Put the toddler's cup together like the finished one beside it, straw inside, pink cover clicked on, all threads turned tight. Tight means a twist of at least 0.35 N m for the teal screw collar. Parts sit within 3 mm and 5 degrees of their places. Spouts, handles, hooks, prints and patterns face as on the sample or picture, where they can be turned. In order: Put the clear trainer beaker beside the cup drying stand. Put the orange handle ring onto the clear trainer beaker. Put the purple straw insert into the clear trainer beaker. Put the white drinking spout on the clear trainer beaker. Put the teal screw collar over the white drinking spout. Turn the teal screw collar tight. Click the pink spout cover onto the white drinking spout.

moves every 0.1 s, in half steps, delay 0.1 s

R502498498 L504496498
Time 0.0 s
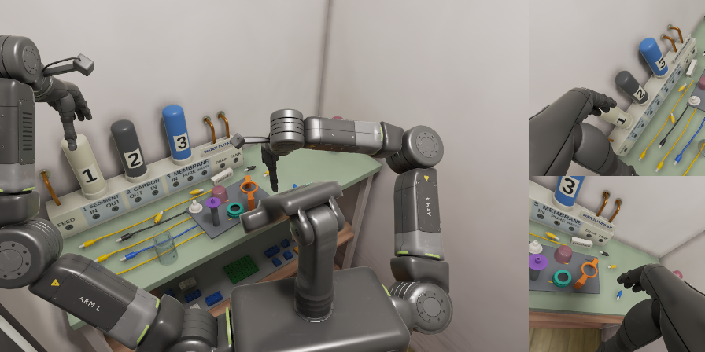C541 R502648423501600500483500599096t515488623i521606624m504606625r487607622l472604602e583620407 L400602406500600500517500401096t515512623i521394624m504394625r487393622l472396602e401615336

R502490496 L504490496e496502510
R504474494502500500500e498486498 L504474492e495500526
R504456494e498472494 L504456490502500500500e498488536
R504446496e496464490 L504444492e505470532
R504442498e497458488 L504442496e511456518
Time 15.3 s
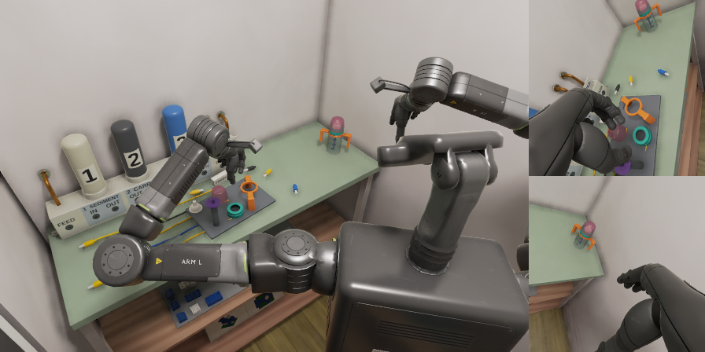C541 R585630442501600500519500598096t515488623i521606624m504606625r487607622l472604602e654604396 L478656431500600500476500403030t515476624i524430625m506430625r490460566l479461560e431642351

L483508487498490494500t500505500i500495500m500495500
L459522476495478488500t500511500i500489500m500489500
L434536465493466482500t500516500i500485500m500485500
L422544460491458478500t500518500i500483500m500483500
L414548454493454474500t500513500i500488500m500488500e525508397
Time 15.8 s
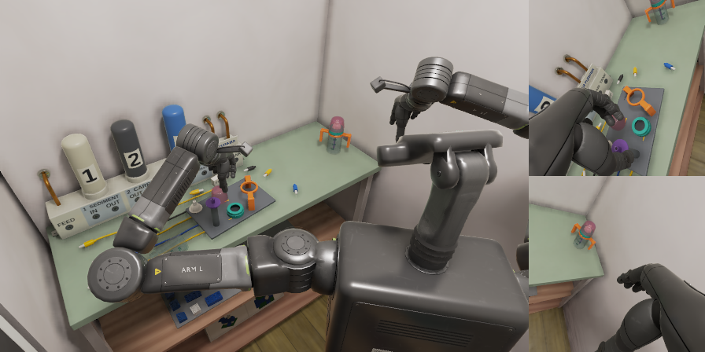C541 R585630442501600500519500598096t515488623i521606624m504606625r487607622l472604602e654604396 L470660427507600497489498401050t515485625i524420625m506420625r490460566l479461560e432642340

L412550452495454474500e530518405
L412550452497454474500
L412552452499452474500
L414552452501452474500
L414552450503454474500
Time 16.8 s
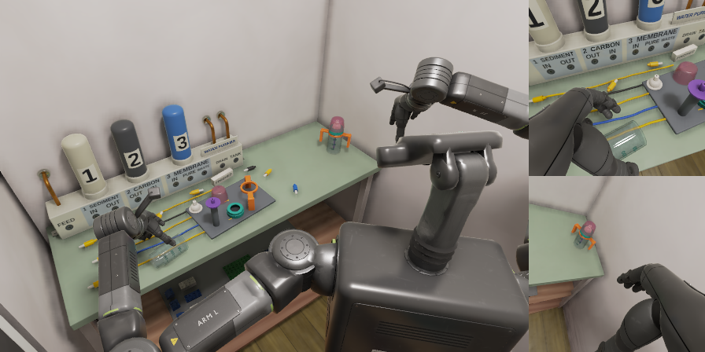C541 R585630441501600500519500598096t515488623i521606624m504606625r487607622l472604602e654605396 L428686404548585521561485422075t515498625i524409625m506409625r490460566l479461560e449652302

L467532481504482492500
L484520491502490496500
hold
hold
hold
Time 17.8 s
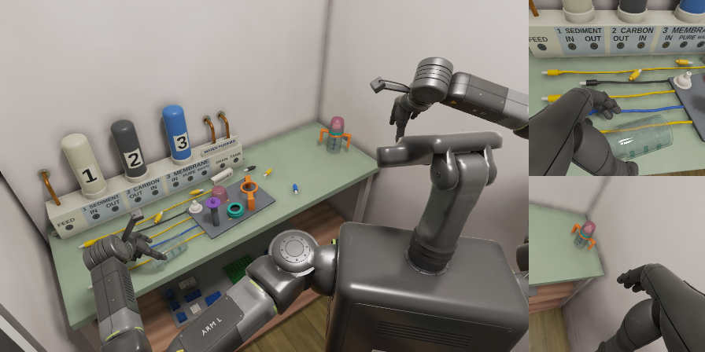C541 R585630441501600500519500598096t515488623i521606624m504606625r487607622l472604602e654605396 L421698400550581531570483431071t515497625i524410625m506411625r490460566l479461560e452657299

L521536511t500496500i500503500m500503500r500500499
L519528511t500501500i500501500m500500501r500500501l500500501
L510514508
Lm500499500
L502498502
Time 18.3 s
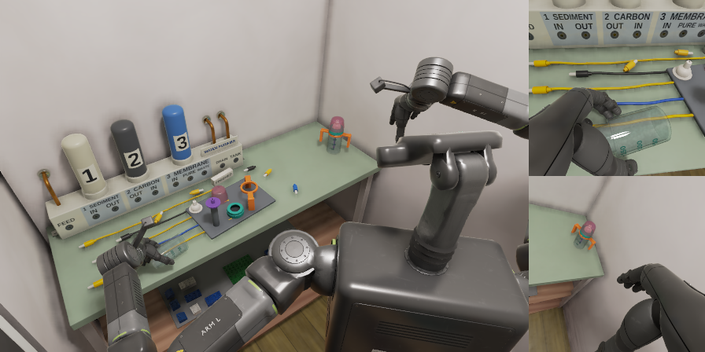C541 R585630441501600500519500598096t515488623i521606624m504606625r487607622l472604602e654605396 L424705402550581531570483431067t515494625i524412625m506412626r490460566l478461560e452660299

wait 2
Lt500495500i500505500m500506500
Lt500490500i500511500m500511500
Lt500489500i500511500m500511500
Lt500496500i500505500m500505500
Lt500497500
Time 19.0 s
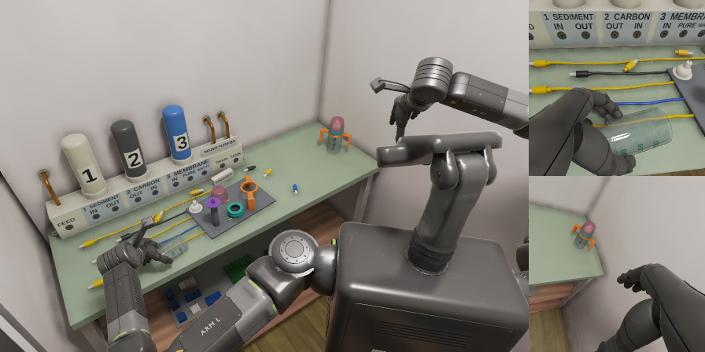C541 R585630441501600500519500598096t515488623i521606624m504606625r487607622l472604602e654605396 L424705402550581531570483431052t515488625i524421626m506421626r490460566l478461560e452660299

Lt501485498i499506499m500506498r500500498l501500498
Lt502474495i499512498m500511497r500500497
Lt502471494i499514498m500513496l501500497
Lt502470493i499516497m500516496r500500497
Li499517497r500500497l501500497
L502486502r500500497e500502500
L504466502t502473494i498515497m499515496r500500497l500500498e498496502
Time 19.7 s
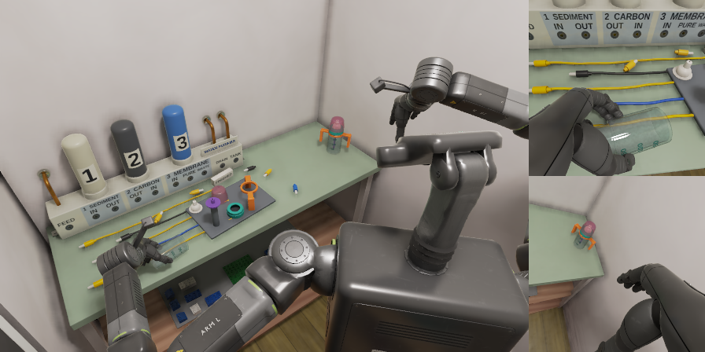C541 R585630441501600500519500598096t515488623i521606624m504606625r487607622l472604602e654605396 L424705402550581531570483431050t515486624i524422625m507421625r490460562l479461556e452660299

L508440506496504504500t502474495i498514498m499514497r500500497l500500498e492474502
L517420515490510508500t502476495i498513498m499513497l500500498e481456513
L527402527485516517500t501477496i499512498m500512497r500499498l500499498e469440527
L536400532481520523500t501479497m500511498r500499498l500499498e466434538
L540398536479524527500i499511499e464432546
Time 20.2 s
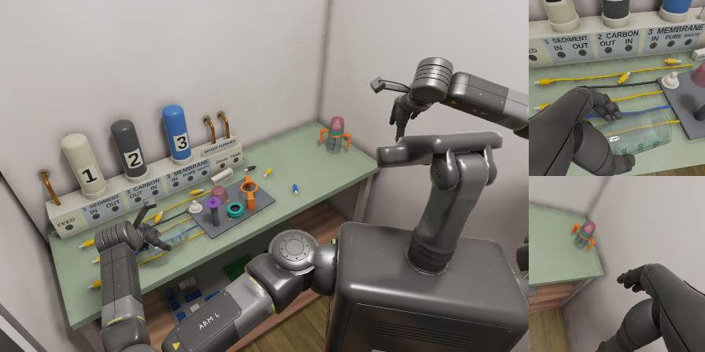C541 R585630441501600500519500598096t515488623i521606624m504606625r487607622l472604602e654604396 L427690404547585523567483428050t515487624i523422625m506422625r490460558l479460553e449652302

L540400536479524527500t501480497r499499499l500499499e464440554
L540402536481524527500t501479497m500510498l500499499
L540406534483524527500r500498499
L546422538483524527500
L554450546485522525500
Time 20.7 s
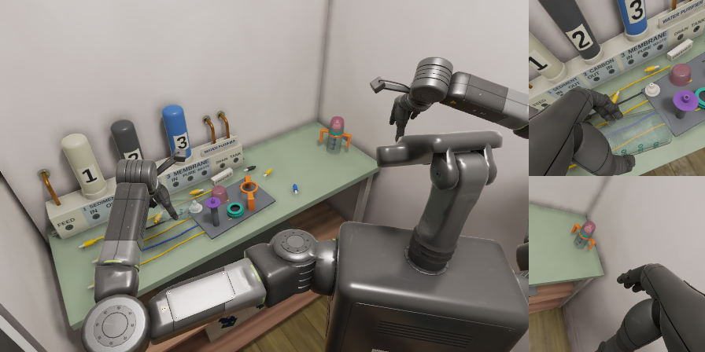C541 R585630441501600500519500598096t515488623i521606624m504606625r487607622l472604602e654604396 L435666412526596500555485418050t515487625i523422626m507422625r490458556l478459551e440636316

L567476557487522527500
L577490567489522529500e473488603
L585496572489524531500e472506625
L589498574489524533500e477524647
L587500572491524532500e492544665
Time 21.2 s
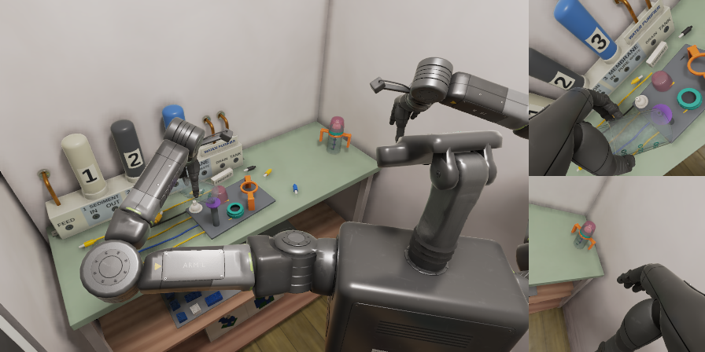C541 R585630441501600500519500598096t515488623i521606624m504606625r487607622l472604602e654604396 L451660426500599485541487410050t515487625i523422626m507422625r490457556l478459551e433631341

L585500570493524532500
L577504563493522528500e528584671
L566508551495518524500e534552627
L556508539497516520500e528508579
L552510534499516520500e525486557
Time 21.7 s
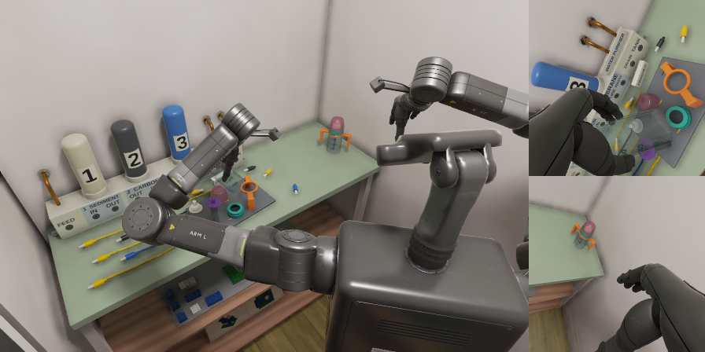C541 R585630442501600500519500598096t515488623i521606624m504606625r487607622l472604602e654604395 L469661443471594482526489404050t515487625i523422626m507422625r490457556l478459551e436646381

L560516543499518524500e529488565
L573526555501522530500e546490580
L581532562502524534500e552494584
L585534564502526534500e562494583
L583534560504524534500e566496577
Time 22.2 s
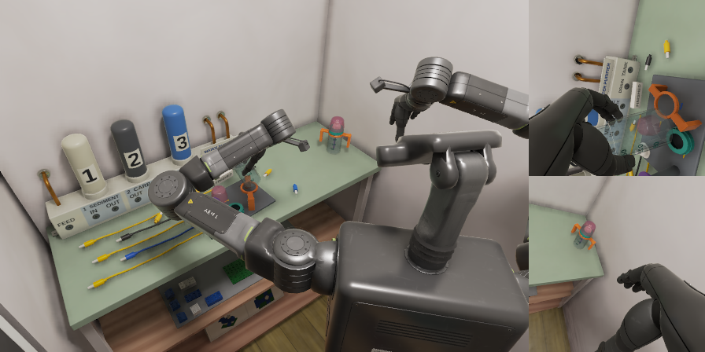C541 R585630442501600500519500598096t515488623i521606624m504606625r487607622l472604602e654604395 L485666456447584488512494401050t515487625i523422626m507422625r490457556l478459551e447643401

L581532558505524532500
L579534558507526532500
L577534559507526532500
L564536547507520528500
L550542534507516520500
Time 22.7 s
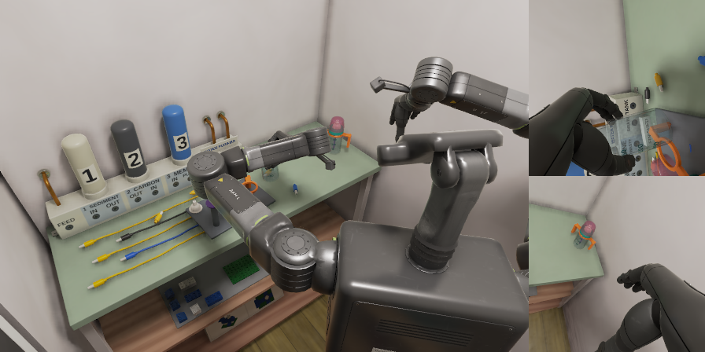C541 R585630442501600500519500598096t515488623i521606624m504606625r487607622l472604602e654604396 L504675472424565506491498400050t515487625i523422626m507422625r490457556l478459551e465645419

L527554519504510510500
L510566506
L502564498t502479497i500510499m499510498r499499500
L502550496e502518500
L502528498
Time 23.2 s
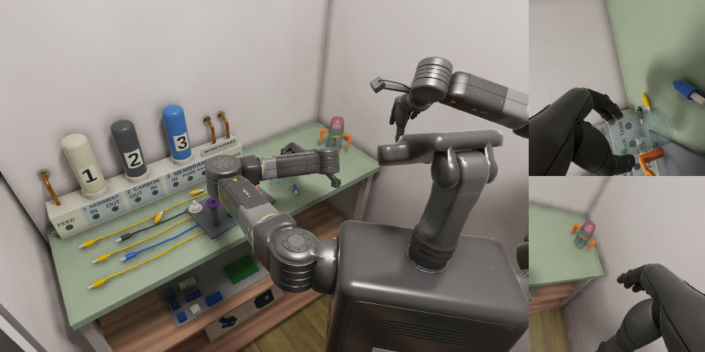C541 R585630442501600500519500598096t515488623i521606624m504606625r487607622l472604602e653604396 L510689478419558513484500401050t515487625i524422626m507422625r490457556l478459551e471652423

hold
hold
hold
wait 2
L500496496
L500496494
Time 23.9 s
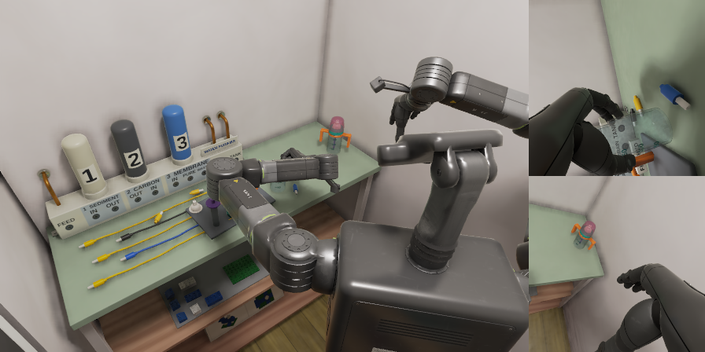C541 R585630442501600500519500598096t515488623i521606624m504606625r487607622l472604602e653604396 L510693478420558513483500401050t516487625i524422626m506422626r490457556l478459551e471653423

hold
hold
hold
L502502498
L502506498
L502510498
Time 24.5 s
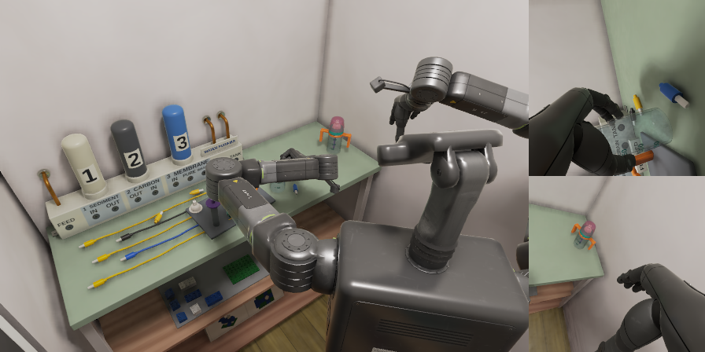C541 R585630442501600500519500598096t515488623i521606624m504606625r487607622l472604602e653604396 L510693478420558513484500401050t516487625i524422626m506422626r490457556l478459551e471653422

L502508498
hold
hold
hold
Rt500505501i500495501m500495500r500495500l500497502 Lt500490499i499505499m500505499
Lt499500500i500501500m500501500
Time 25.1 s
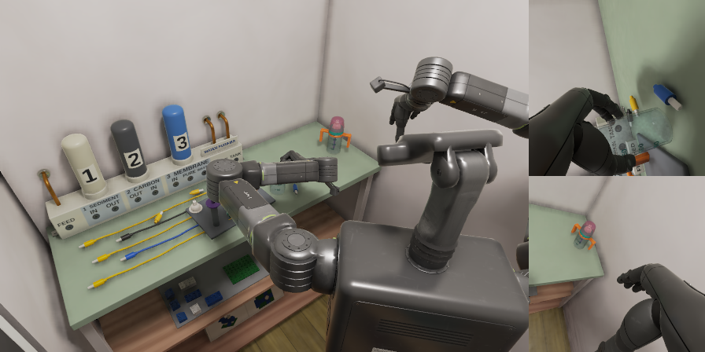C541 R585630442501600500519500598096t515488623i521606624m504606625r487607622l472604602e653604396 L510696478420558513483500401050t516487625i524422626m506422626r490457556l478459551e471654423

Rt500504501i500495501m500495500r500495500l500497502 Lt500501500i500499500m500499500
Rt500504500i500496500m500495500r500496500l500496502 Lt500501500i500498500m500498500
Rt500508502i500496501m500499500 Lt500501500i500497500m500497500
Rt500502500i500499500m500498500l500499500 L502498498t500502500i500497500m500497500
Rt500506501i500497500m500498500r500499500l501500500 Lt500507500i500492500m500492500r500502503l500500502
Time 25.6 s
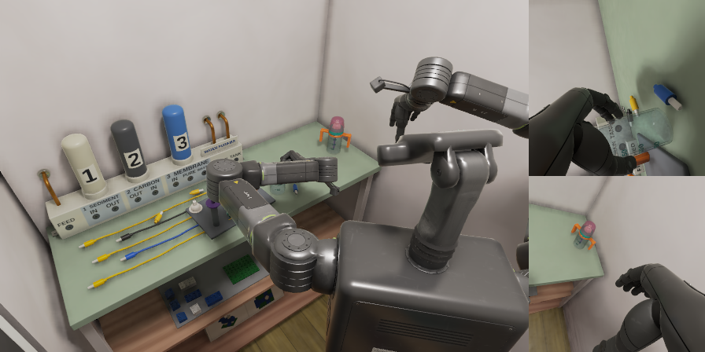C541 R585630442501600500519500598088t515496625i521598626m504599625r488599622l472599605e653604396 L510696478420558513484500401055t516490625i524420626m506420626r490457556l478459551e471654423

Rt500512501i500494501m500496500 Lt500510500i500489500m500489500r500501503l500501503
Rt500501500i500501500m500499500 Lt500507500r500502506l501502506
Rt500494499l500499500 Ll501502505
Ri500504499 Lt499500500l500500503
Rt500495499 Lr500500502l500500502
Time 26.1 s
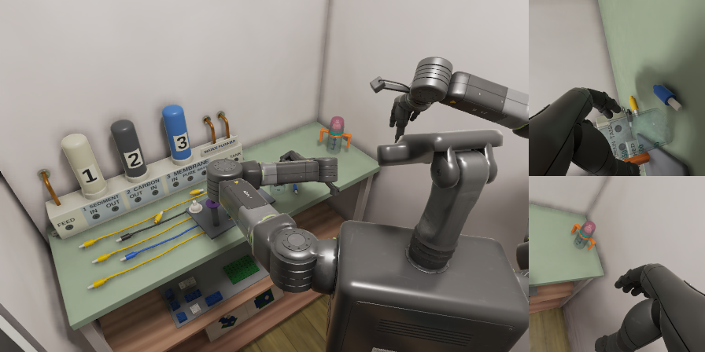C541 R585630442501600500519500598081t515501625i521596626m504597625r488598622l473598605e653604396 L510696478420558513484500401076t516499625i524408626m506408626r490459562l479461556e471654423

Lr500500502l500500502
Lr500500502
Lr500500502
L502494498l501500501
R494506502500500506500 L504484496r500501501
R483518513501498516500 L510468496
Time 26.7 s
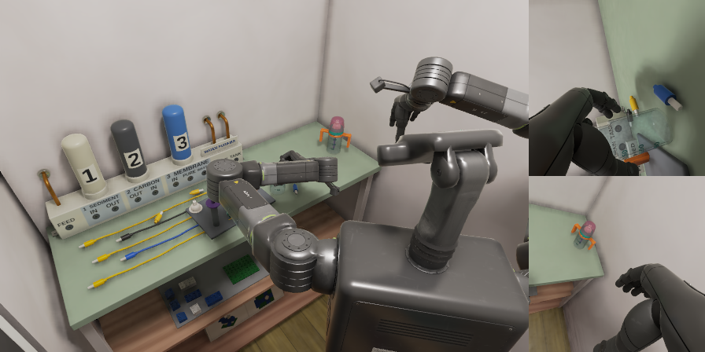C541 R585630442500600500519500598087t515496624i521598625m504597625r488598622l472598605e653604396 L510695478420558513484500401076t515499625i524408626m506408626r490459565l479461559e471654423

R471534523503496526500 L516454493500508496500
R462548534504494536500 L516444493497520486500
R454556538504494542500 L510436494491534476500
R448560540504494544500 L506432492486546467500
R446562543504494546500 L495440488484552463500
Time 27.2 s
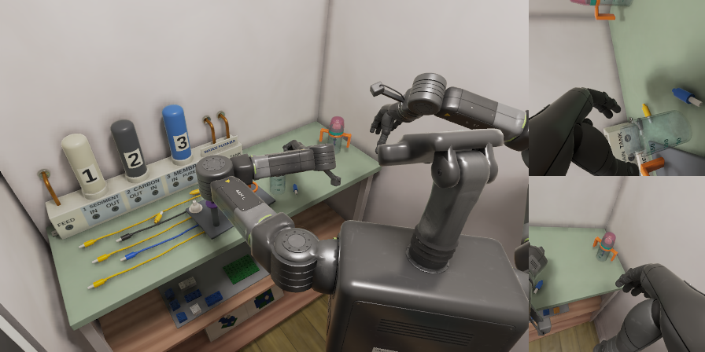C541 R574641450473596501514503599087t515496624i521598625m504597625r488598622l472598605e656615400 L513683477430567523467498406076t515499625i524408626m506408626r490460566l479461560e466649420

R446564543504494548500 L479456485482552465500
R448564544506494546500 L461476482476552467500
R446566545506494546500 L445490479470556467500
R446564545504494548500 L433496475466558468500
R444566545504494548500 L427498475465558470500
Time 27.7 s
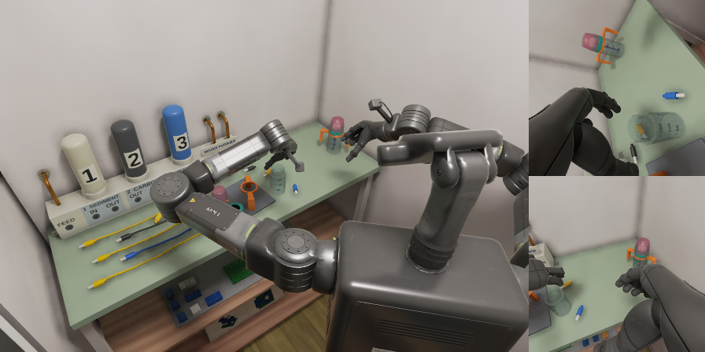C541 R558657462437578501507504600087t515496624i521598625m504597625r488598622l472598605e658638405 L506677473468589531427497432076t515499625i524408626m506408626r490460566l479461560e445645398

R446566545506494548500 L431498479463556474500
R446568547504494546500 L435500481461556478500
R446568547504494546500 L445500482463552484500
R444568547504494548500 L455504484469544487500
R444566537504496540500 L465520486478530493500e511498522
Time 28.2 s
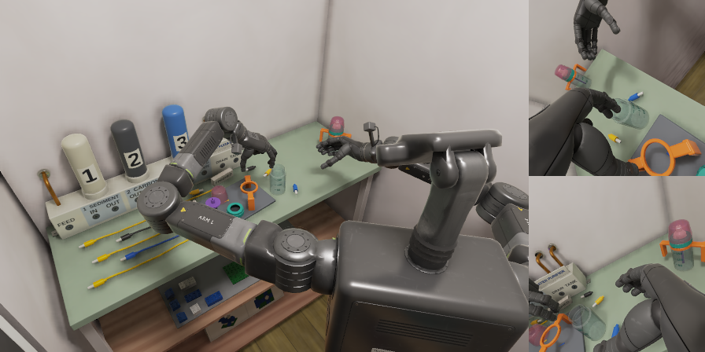C541 R543674474412547498499502600087t515496624i521598625m504597625r488598622l472598605e651663406 L491678468497600509403499474076t515499625i524408626m506408626r490460566l479461560e440645390

R445566525503498528500 L471542485486518499500
R447562512503500516500 L477554485492508500500
R454558504 L485556489
R462548500 L492540492500500500500
R470540497 L498520496
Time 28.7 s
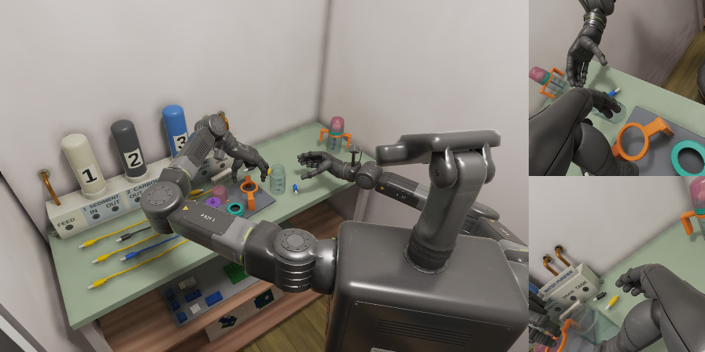C541 R529689479405530497497500600087t515496624i521598625m504597625r488598622l472598605e637677405 L485689465500600500401500485076t515499625i524408626m506408626r490460566l479461560e441647391

R480524497
R492510498
R500500498
hold
hold
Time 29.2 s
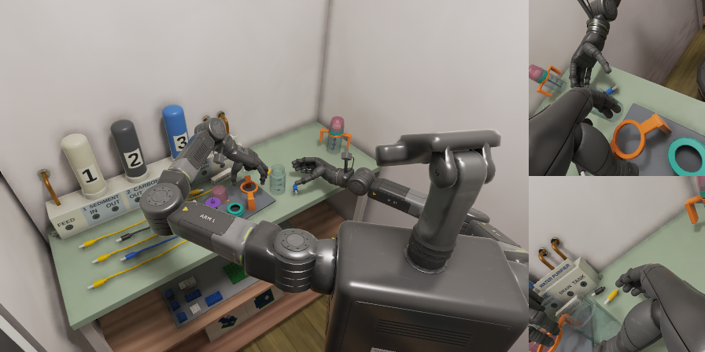C541 R525694478405530497497500600087t515496624i521598625m504597625r488598622l472598605e632680405 L484691465500600500401500485076t515499625i524408626m506408626r490460566l479461560e440647391

hold
hold
hold
R502494496
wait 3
R482504495500502500500 L504510498t500497500i500503500m500504500
R460512494e456516496 L504522498
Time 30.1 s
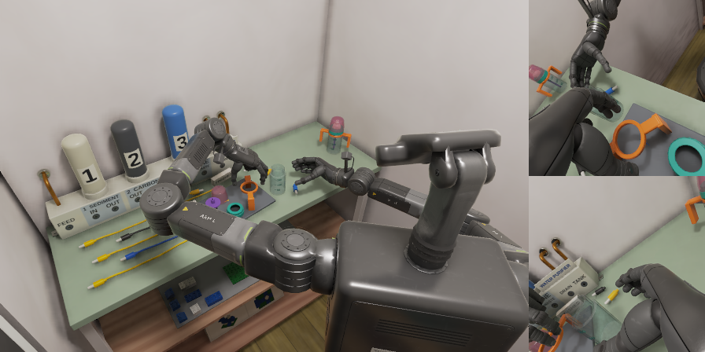C541 R525694478405530497497500600087t515496624i521598625m504597625r488598622l472598605e632681405 L484691465500600500401500485076t515499625i524408626m506408626r490460566l479461560e440647391

R442516493500502502500e442506501 L502528498t501500500i500499500m500500499
R442514497e444492507 L500522498t500492500i499503500m500503499r500500499l500500499
R452512496e448492504 L502510498t500499500i500501500m500501500r500500501l500501500
R464508498e456496500 Lt500496500i500501500m500503500r500499500l500500499
R480504497e472498499 L504496498t500502499i500500499m500499500r500500501l500500501
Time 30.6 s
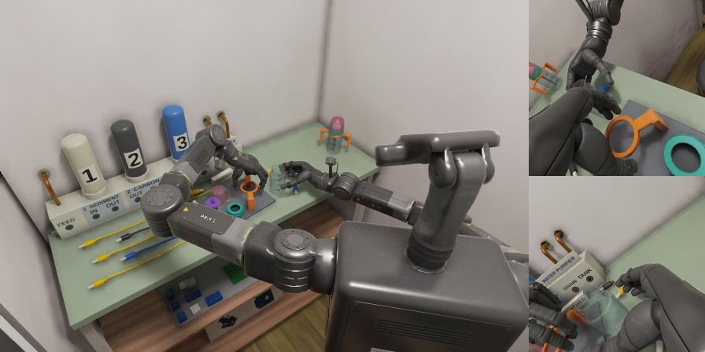C541 R512698478405530499499500600087t515496624i521598625m504597625r488598622l472598605e621682405 L484697465500600500401500485066t515493625i524411626m506412625r490460565l479461559e440649390

Re486500499 Lt500502500m500499500
Lt500502500
hold
hold
R502496498t500505500i500495500m500494500r500495500l500484504 Lt500495500i500507501m500506500
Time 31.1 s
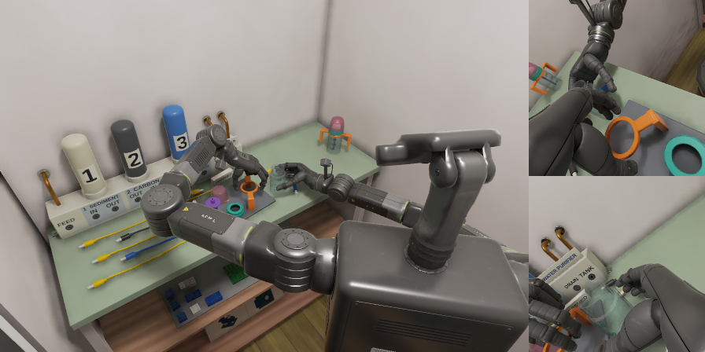C541 R510699478405530499499500600087t515496624i521598625m504597625r488598622l472598605e617682405 L485697465500600500401500485069t515495625i524412625m506411625r490460566l478461560e440648391

Rt500511500i500489500m500489500r500489500 Lt500489500m500511500
Rt500512500i500488500m500488500r500488500l500487503 Lt500489500m500511500
Rt500511500i500489500m500488500r500488500l500492501 Lt500497500i500505500m500505500
Rt500511500i500489500m500488500r500488500 Lt500503500i500504500m500499500
Rt500510500i500495500m500495500r500495500l500497500 Lt500501500i500500499m500501500
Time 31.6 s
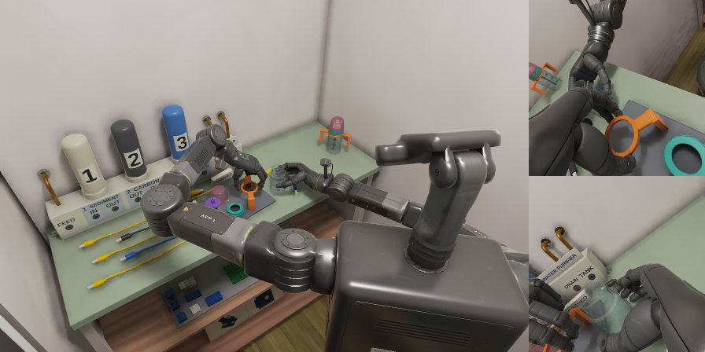C541 R510699478405530499499500600059t515509625i521583626m504583625r488584622l472580609e617682405 L485697465500600500401500485055t515489625i524419626m506419626r490460566l478461560e440648391

Rt500497500i500495500r500495500 Lt500493499i500501499m500503499r500500499l501500499
Rt500501500i500499500m500499500r500495500l500498500 Lt501486499i500503500m500507499r500500497l501500497
Rt500507499i500496499m500496499 Lt501484498i499507499m500508498
Rt501515498i500495499m500496499r500497500 Lt501487499i499507500r500500497l501500497
Rt501515498i500493499m500496499 L502486498t500486498i499509499m500510498r500500497l501500497
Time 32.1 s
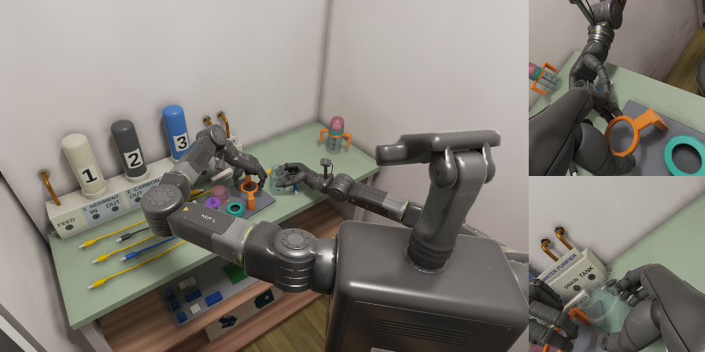C541 R510699478405530499499500600053t515511625i521579625m504579625r488577622l472577609e618682405 L485697465500600500401500485053t515488624i524420625m506420625r490460564l479461557e440648391

R502498498t500515498i500491499m500495499r500497499l500498500 L502464498r500500497
Rm500494499 L502438498t500485498r500500497l500500498
L502412498i499507499m500508498r500500497l500500498
L502402498
L504406498m500508499r500499497l500499498
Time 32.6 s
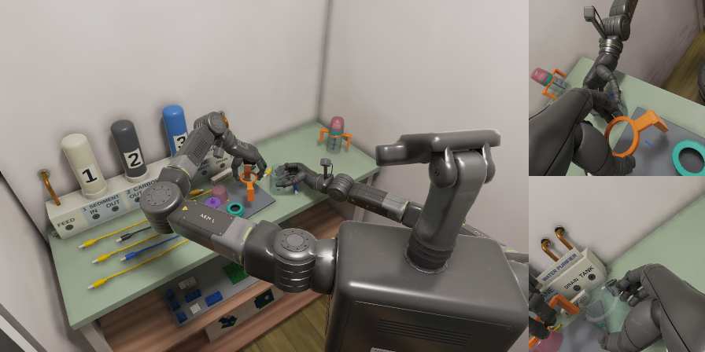C541 R510699478405530499499500600051t516512624i521578625m504578625r487576621l472575609e617682405 L485684465500600500401500485052t515488624i524421625m506421625r490460559l479461554e441647391

L508424500500492500500
L512448503500482500500
L520470507500466500500m500508498r500499499l500499499
Rt499515498 L533484513500448500500
L539492516500434500500
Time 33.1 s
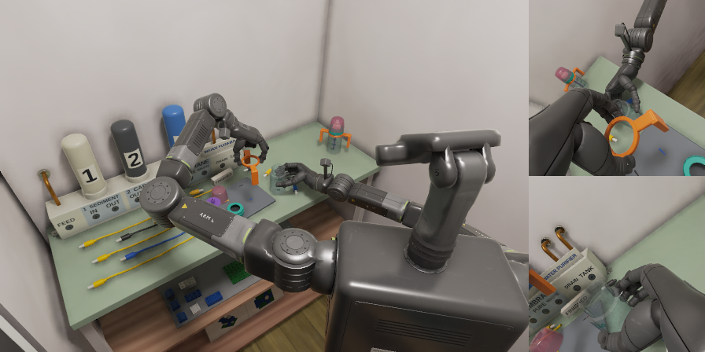C541 R510699478405530499499500600051t516512624i521578625m504578625r487576621l472575609e617681405 L488670466500600500405500469052t515488624i523421625m506421625r490459557l478459552e441644392

L545494518500428500500t501484498r499499499l500499499
L545494520500426500500e496488494
L545494520502426500500e502486504
L545494518502426500500e511492518
L545494518502426498500
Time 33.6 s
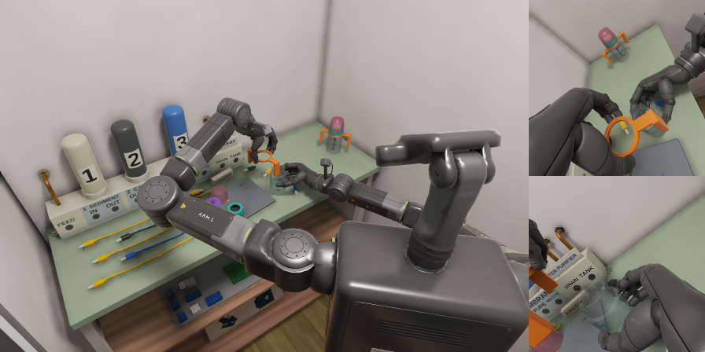C541 R510699478404530499499500600051t516512624i521578625m504578625r487576621l472575609e617682405 L498669472499600500442499419052t515488624i523421625m506421625r490458556l478458551e441642391

L543494518500430498500
L537496516500436500500
Rt498516498 L533496515500446500500
L527500511502456500500
L518502505502470500500
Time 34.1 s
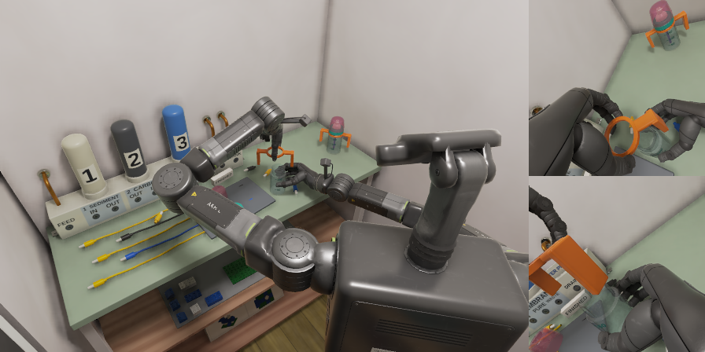C541 R510699478404530499499500600051t515512624i521578625m504578625r487576621l472575609e617681405 L507669476500600500493500400052t515488624i523421625m506421625r490458556l478458551e447640401

hold
hold
hold
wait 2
L504498498
hold
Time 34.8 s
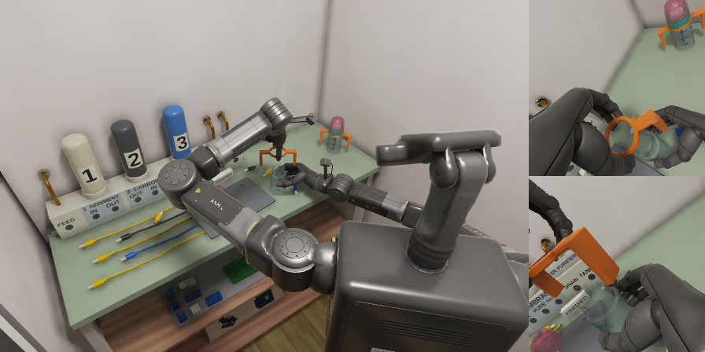C541 R510699478405530499499500600051t515512624i521578625m504578625r487576621l472575609e617682405 L509669477500600501503501400052t515488624i523421625m506421625r490458556l478458551e449640404

hold
hold
L504516500496498502500
L508536500
R502498498 L506552500496498502500e502508502
L504552498
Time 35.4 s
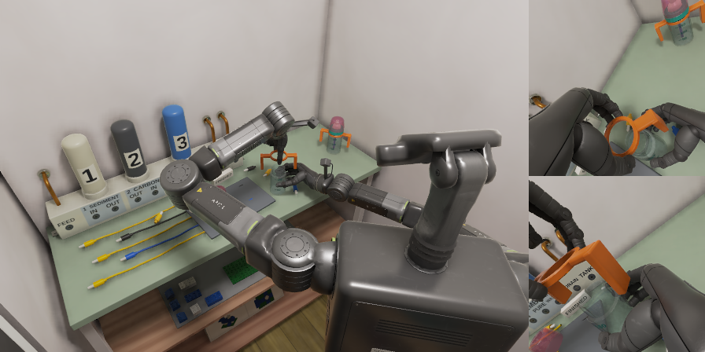C541 R510699478404530499499500600051t515512624i521578625m504578625r487576621l472575609e617682405 L510675477499600499503499400052t515488624i523421625m506421625r490458556l478458551e450641405

L500544496
L500534496
L502516498
hold
hold
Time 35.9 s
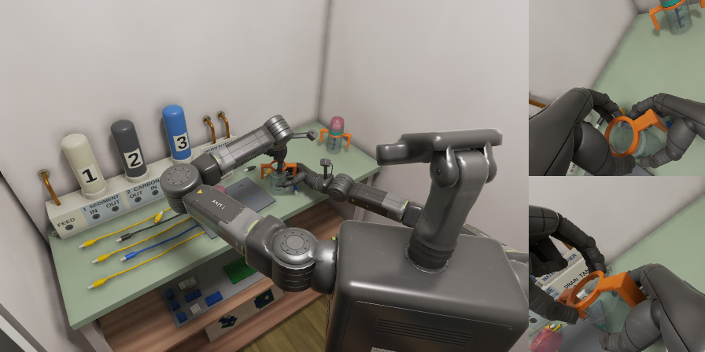C541 R510699478405530499499500600051t515512624i521578625m504578625r487577621l472575609e617681405 L510684477499600498504498400052t515488624i523421625m506421625r490458556l478458551e450644404

hold
L500506498
L498516498502498500500
L500522498
L502520498
L502518498
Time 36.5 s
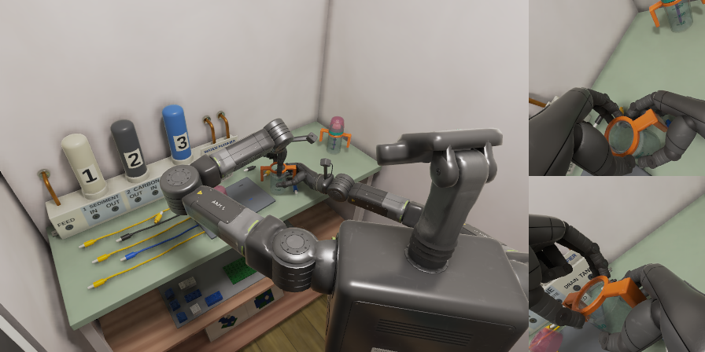C541 R510699478405530499499500600051t515512624i521577625m504578625r487577621l472575609e617681405 L509687477499600499505499400052t515488624i523421625m506421625r490458556l478458551e449645404

L500516498
Rt500516499 L500508498
hold
hold
Rt501524497i499488499m500493499 Lt501492500i500503500m500504499r500499500
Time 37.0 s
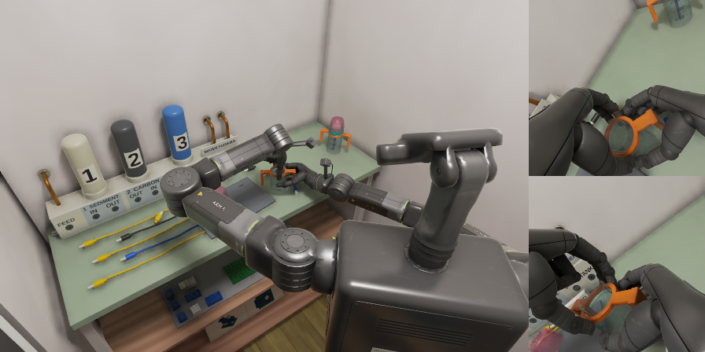C541 R510699478405530499499500600051t515511624i521577625m504578625r487577621l472575609e617681405 L509691477499600499505499400052t515488624i523421625m506421625r490458556l478458551e449646404

Rt501531494i499485497m500491498r501496499 L502496498t500501500i500501500m500501500r500500499
Li500499500m500499500r500501500
Ri499484497m501490498l500498500 L502492498t500501500i500498500m500498500r500501500
Rt501529494i499485497 L502480498t500501500i500497500m500497500
L502464498t500502500i500497500m500497500r500499500
Rt501528495i500486498m500491498 L502446498t500507500i500492500m500492500r500500503l500501503
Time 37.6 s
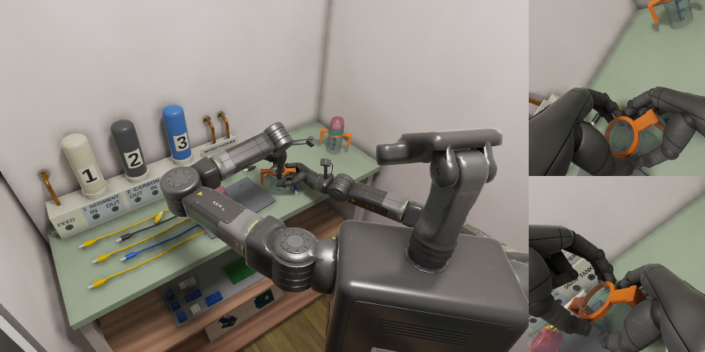C541 R510699478405530499499500600050t515512624i521577625m505578625r488576621l472573609e617681405 L509688477499600499505499400058t515491624i524418625m506418625r490459556l478458551e449646404

Rt501527495 L502440496t500506500r500501504
Rt501526495i500487498 L502458498t500504500i500494500m500494500r500501506l501502506
Rt501525496m500492499r500497500 L502482498l501501504
Rt501524496i499488498 Lm500499500l500500503
Rt501523496 Lr500500502l500500502
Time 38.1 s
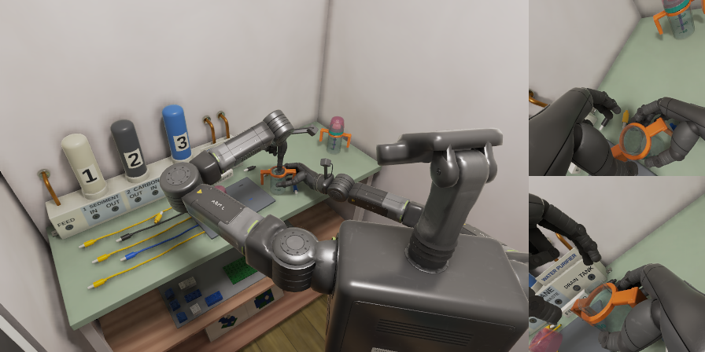C541 R510699478405530499499500600051t515512625i521577625m504578625r488577621l472573609e617681405 L509680477499600499505499400072t515497624i524410625m506410625r490460562l478460556e450643404

Lr500500502
Rt501522496 L491496488t500494500i500506500m500506500r500500503l501501502
L471494471500502500500t500488500i500512500m500511500l501501502
L448492454t500488500i500512500m500512500r500500502
Rt501524496 L429490439502502500500t500489500i500512500m500512500
L421490430502502500500t500490500i500512500m500512500
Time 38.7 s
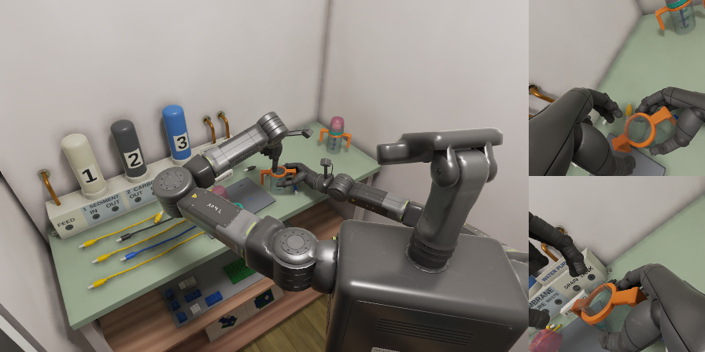C541 R510699478405530499499500600051t515512624i521577625m504578625r488576621l472573609e617681405 L504679473499600499504499400052t515487624i524420625m506419625r490460566l479461560e445643398

L417490426500504500500t500491500i500505500m500505500
R502498496500500500500 L415490426500504500500t500498500i500505500m500505500
L415490426t500497500e462506380
L415488426500502498500i500502500e472510379
L417488428500504498500t501489498i499505499m500506498r500500498l500500498e485514385
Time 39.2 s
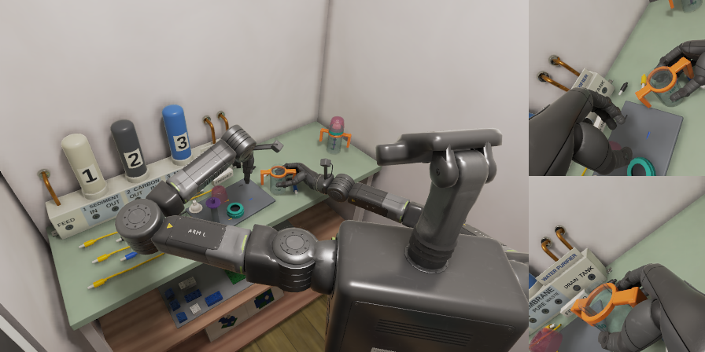C541 R510699478405530499499500600051t515512624i521577625m504578626r488577621l472573609e617682404 L482677455499600500501500400032t515478624i524431625m506431626r490460566l479461560e433644370

L421488432t500499500i500501500m500501500r500501500l500500499
L429492437t500500501i500499500m500499500r500500501l500499500
L444498449498502500500t500503501r500500501l500500501
L454504460t500501500
L471506475500502500500
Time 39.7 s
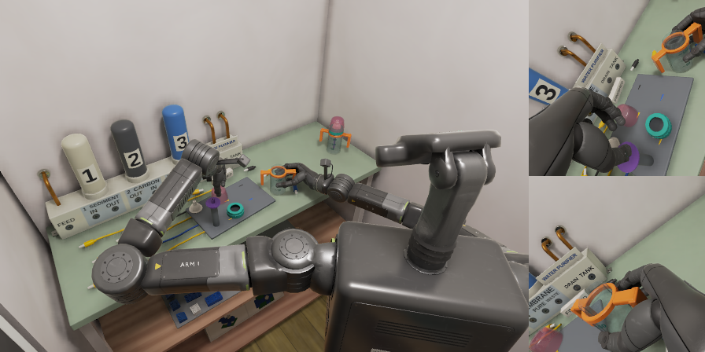C541 R510699477405530499499500600051t515512624i521577625m504578626r488577621l472573609e618682405 L463676438500600500499500400028t515474625i524432625m506432625r490460566l479461559e431646344

L487504489
hold
hold
R502498500
hold
hold
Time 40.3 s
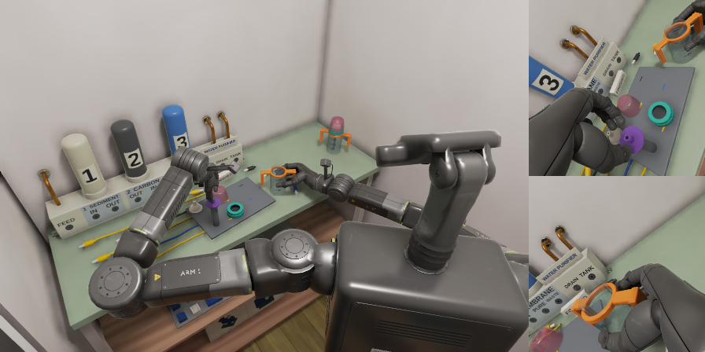C541 R510699477405530499499500600051t515512624i521577625m504578626r488577621l472573609e618682405 L459677435500600501498501400028t515475624i524432625m506432625r490460566l478461560e432647339

hold
L502496502
hold
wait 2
L502510498t500499500i500501500m500501500
L502522498t501491498i500504499m500504499r500500499l500500499
